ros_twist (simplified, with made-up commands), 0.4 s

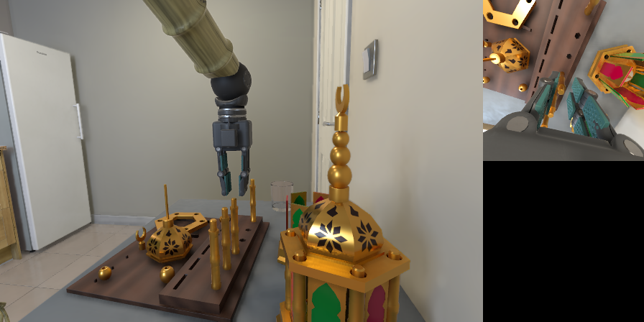R 775 -124 186, 0 0 -100, 90 -44 0, 26. Base. Camera 638 -674 334, 27 95 -16, 96 -28 -3

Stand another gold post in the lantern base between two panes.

twist: {linear: {x: 0.000, y: 0.000, z: -0.032}, angular: {x: 0.00, y: 0.00, z: 0.00}}
gripper: {position: 0.026}
cmd_vel: {linear: {x: 0.000, y: 0.000}, angular: {z: 0.000}}
